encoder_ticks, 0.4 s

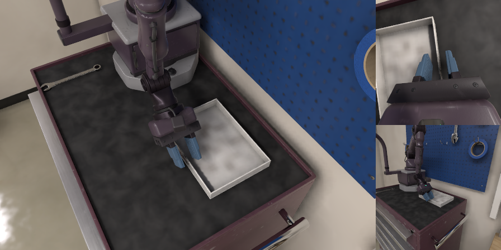R joints 22 55 -2 135 159 54 -3, 343 -99 993, 70 0 -71, 0 -100 0, 32. Camera 690 -290 1614, -54 30 -79, 50 86 -1
2300,2678,2023,3581,3852,2668,2013,32

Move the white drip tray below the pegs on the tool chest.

2314,2531,2019,3646,3806,2593,2050,70
